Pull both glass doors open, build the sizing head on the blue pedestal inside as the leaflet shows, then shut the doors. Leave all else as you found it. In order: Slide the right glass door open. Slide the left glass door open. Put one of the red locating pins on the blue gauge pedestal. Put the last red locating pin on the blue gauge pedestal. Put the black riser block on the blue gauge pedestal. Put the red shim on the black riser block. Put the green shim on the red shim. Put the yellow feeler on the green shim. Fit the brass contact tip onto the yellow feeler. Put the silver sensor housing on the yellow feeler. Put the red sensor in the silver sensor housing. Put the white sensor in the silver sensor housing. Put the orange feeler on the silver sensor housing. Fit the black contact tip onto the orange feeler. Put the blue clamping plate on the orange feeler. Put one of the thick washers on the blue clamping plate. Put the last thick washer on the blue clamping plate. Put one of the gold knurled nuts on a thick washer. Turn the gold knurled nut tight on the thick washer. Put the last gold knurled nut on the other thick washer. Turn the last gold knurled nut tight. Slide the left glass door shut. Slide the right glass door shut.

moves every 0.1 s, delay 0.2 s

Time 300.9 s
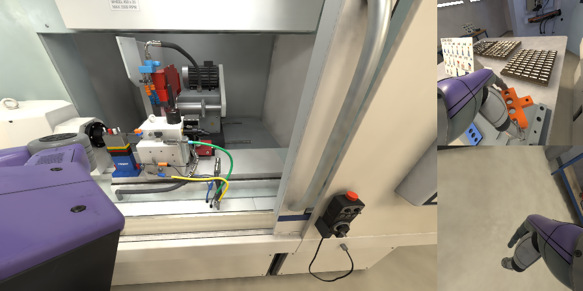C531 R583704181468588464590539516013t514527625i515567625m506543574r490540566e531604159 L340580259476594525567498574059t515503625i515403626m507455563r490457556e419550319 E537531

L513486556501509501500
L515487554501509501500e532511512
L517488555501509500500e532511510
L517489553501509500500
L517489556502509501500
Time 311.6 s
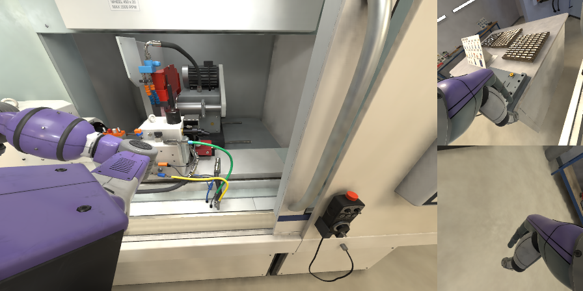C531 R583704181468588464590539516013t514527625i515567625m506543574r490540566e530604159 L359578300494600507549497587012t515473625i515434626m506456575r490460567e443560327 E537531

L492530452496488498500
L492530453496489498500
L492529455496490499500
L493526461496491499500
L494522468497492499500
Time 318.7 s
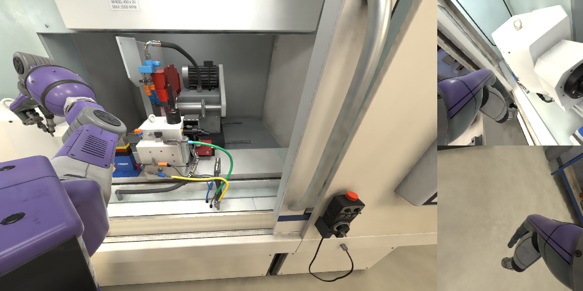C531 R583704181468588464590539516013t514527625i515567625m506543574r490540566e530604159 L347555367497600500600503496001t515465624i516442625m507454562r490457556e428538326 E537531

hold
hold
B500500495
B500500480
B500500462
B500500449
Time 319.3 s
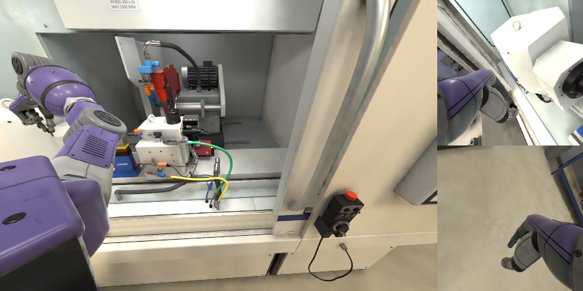C531 R583704181468588464591539516013t514527625i515567625m506543574r490540566e531604159 L347555367497600501600503496001t515465624i516442625m507454562r490457556e429538326 E537531

B500500447
B500500455
B500500475
B502503492
B508509500
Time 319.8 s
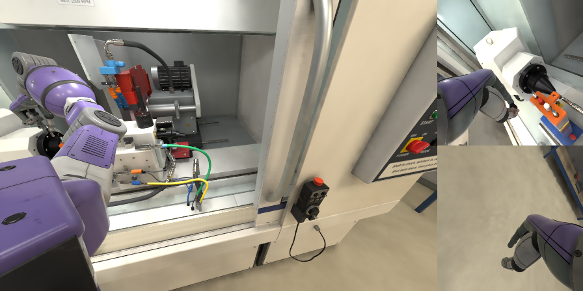C531 R583704181468588464590539516013t514527625i515567625m506543574r490540566e530604158 L347555367497600500600503496001t515465624i516442625m507454562r490457556e428538326 E537531

B515518501
B521525500
B524530500
B524529500
B521525500
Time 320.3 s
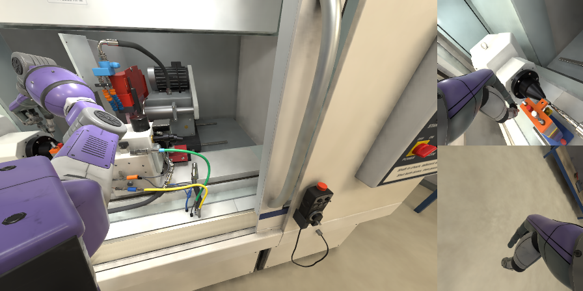C531 R583704181468588464590539516013t514527625i515567625m506543574r490540566e530604158 L347555367497600500600503496001t515465624i516442625m507454562r490457556e429539326 E537531

B515518499
B507509499
hold
hold
hold
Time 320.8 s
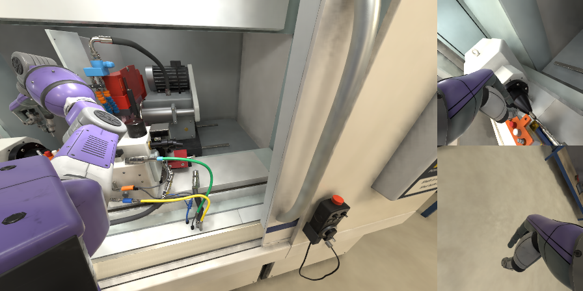C532 R583704181468588464590539516013t514527625i515567625m506543574r490540566e531604158 L347555367497600500600503496001t515465624i516442625m507454562r490457556e429538325 E537531

hold
hold
hold
hold
L500513498
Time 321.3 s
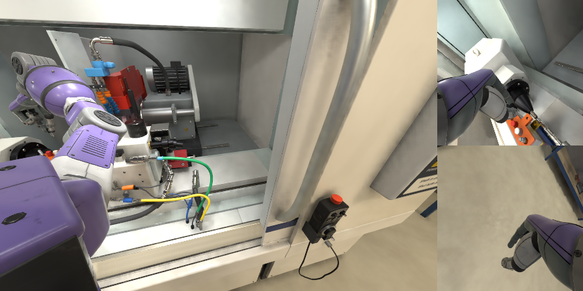C531 R583704181468588464590539516013t514527625i515567625m506543574r490540566e531604158 L347555367497600500600503496001t515465624i516442625m507454562r490457556e429538326 E537531

L500526499
L500530499499499500500
L499524499
L500514498
hold
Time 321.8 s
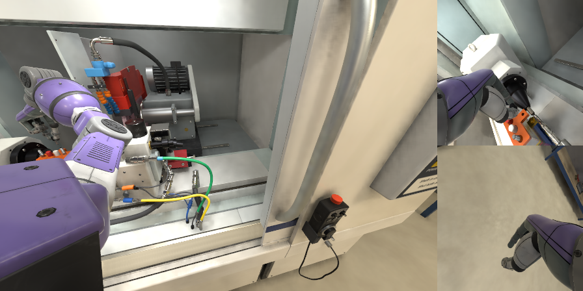C531 R583704181468588464590539516013t514527625i515567625m506543574r490540566e531604159 L347565366497600500600503497001t515465624i516442625m507454562r490457556e431545326 E537531

L500500500
hold
hold
Lt502486496i502513496
L500502501500500499500t502484495i502515495
L499504502
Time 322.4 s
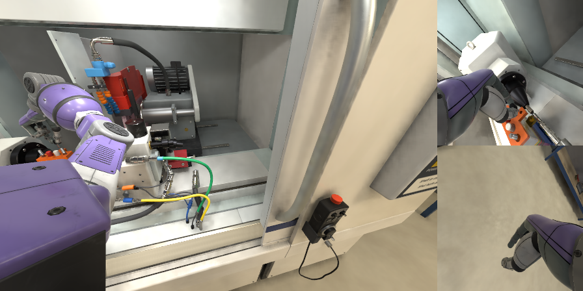C531 R583704181468588464590539516013t514527625i515567625m506543574r490540566e531604159 L347566366497600500600503497001t515465624i516442625m507454562r490457556e431546326 E537531

L499506501i503516494
L500506500
L501506500
L500506500
L500506500
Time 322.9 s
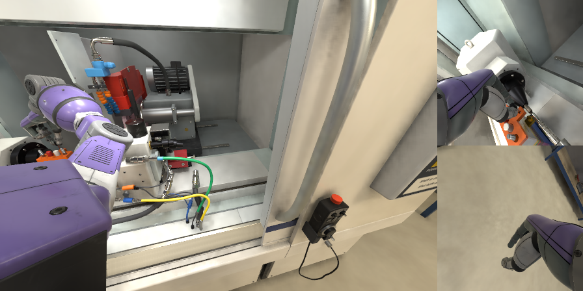C531 R583704181468588464590539516013t514527625i515567625m506543574r490540566e531604159 L347569367498600500600502497001t515464624i516442626m507455562r490457556e431547326 E537531

L500505500
hold
L500502501
hold
hold
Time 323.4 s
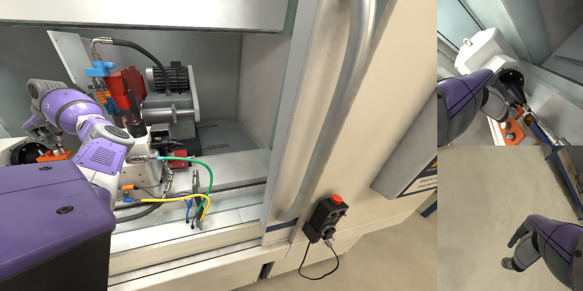C531 R583704181468588464590539516013t514527625i515567625m506543574r490540566e530604159 L347570367498600500600502497001t515464624i516442626m507455562r490457556e431548326 E537531

L500502500t502481493i503519492
L500504500t504472487i505528486m500501501r500500501
L500507501t504470486i505530484
L500508502t504469485i505531484
L499507502i506531484
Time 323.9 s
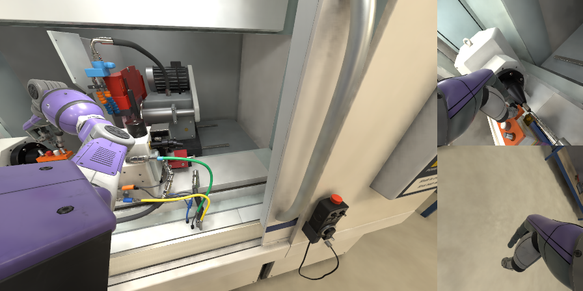C531 R583704181468588464590539516013t514527625i515567625m506543574r490540566e530604159 L347571367497600500600503497000t516464624i516442625m507455563r490457556e431549326 E537531

L499505502m500499499r500500499
L499506502
L500507502
L500508501
L500508501
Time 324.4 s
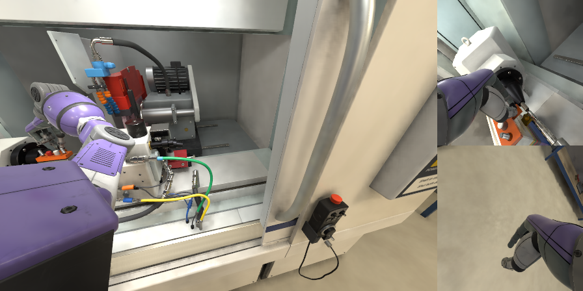C531 R583704181468588464590539516013t514527625i515567625m506543574r490540566e530604159 L346573367497600500600503497000t515463624i516443625m507455562r490457556e431549326 E537531

L499509502
L499509502
L499509502
L500508502
L500509502
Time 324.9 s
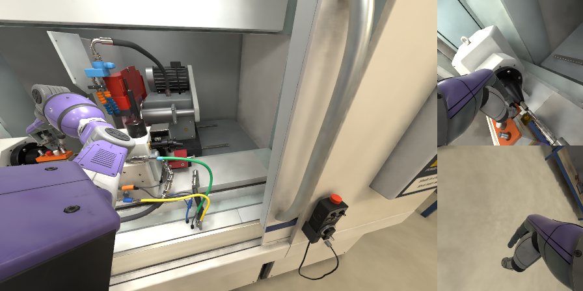C531 R583704181468588464590539516013t514527625i515567625m506543574r490540566e530604159 L346574367497600500600503497000t515463624i516443625m507455562r490457556e431550326 E537531

hold
L499510502
hold
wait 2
L499501502t502484494i503516493
L499500502t500499500i500500501
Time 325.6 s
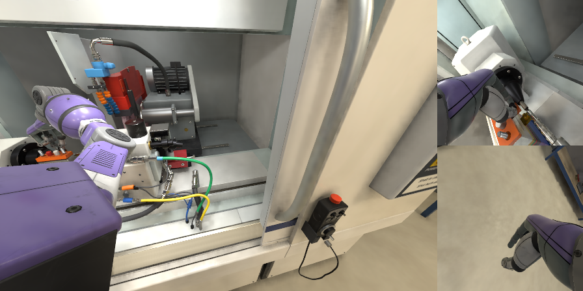C531 R583704181468588464590540516013t514527625i515567625m506543574r490540566e530604159 L346575367497600500600503497000t515463624i516443625m507455562r490457556e431550326 E537531

L499495502500501499500t500501500i500499500
L500486499t501500500i500498500
L502475491t501501499i500498499
L504468481t501502499i500498499
L506468476t500505500i499495500m500501504r500501504
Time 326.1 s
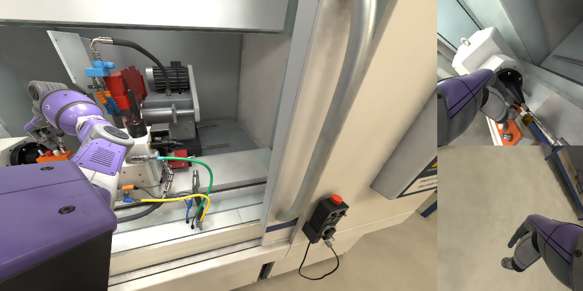C531 R583704181468588464591539516013t514527625i515567625m506543574r490540566e531604159 L347569366498600500600502496003t515466624i516441625m507455562r490457556e431548326 E537531

L506472475m500500505r500503506
L505478479m500501507r500502508
L504482483m500500503
L502490490m500502505r500500504
hold
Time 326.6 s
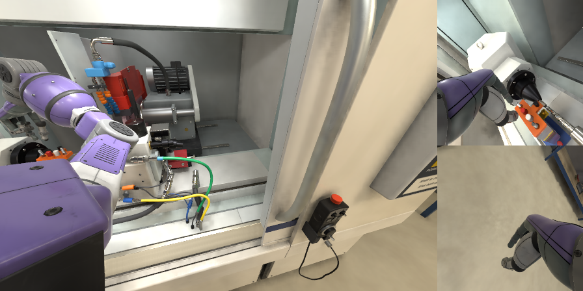C531 R583704181468588464590539516013t514527625i515567625m506543574r490540566e530604159 L349555355498600500600502496010t515470624i515436625m507456569r490460563e433546327 E537531

Lm499501504r500500502
hold
L500500498500499500500t500503500i500497500m500499502
L502500485500496500500t500509500i500491500
L504502469499492500500t501514500i500486500m500499501
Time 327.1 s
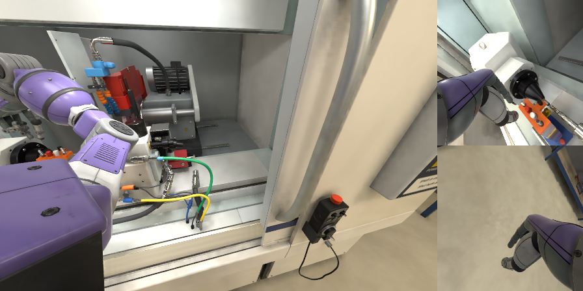C531 R583704181468588464590539516013t514527625i515567625m506543574r490540566e530604159 L350555354498600500600502497010t515471624i515435625m506457573r490460566e433546327 E537531

L507503455499489500500t501517500i500483500
L508503448500488500500t500518500i500483500
L508504442500487500500t500518500i500483500
L507505442499487499500t500515501i500486500
L506505442499486499500t500514500i500487499
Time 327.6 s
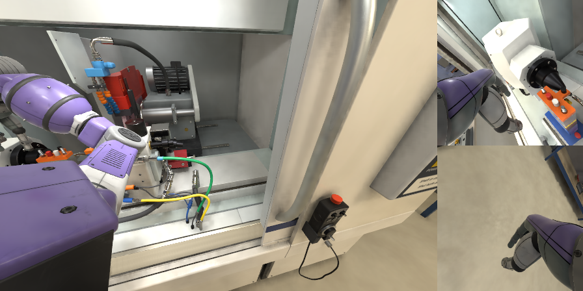C531 R583704181468588464590539516013t514527625i515567625m506543574r490540566e530604159 L353556331498600500599502515046t515495624i515411626m506456574r490460566e437552328 E537531

L505505443499486499500t500509499i500492499
L505506442499486500500
L504507441499485500500
L503508441499485500500
L502509441499485499500
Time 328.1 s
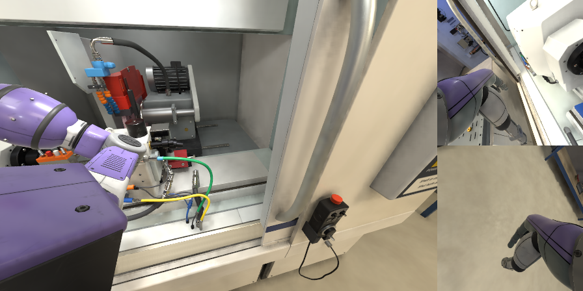C531 R583704181468588464590539516013t514527625i515567625m506543574r490540566e530604159 L356559302498600500592502538067t515509624i515397625m506456574r490460566e436555326 E537531

L500509443499485499500
L499509443499485500500
L498511442499484500500
L497512443499484500500
L496514443499483500500
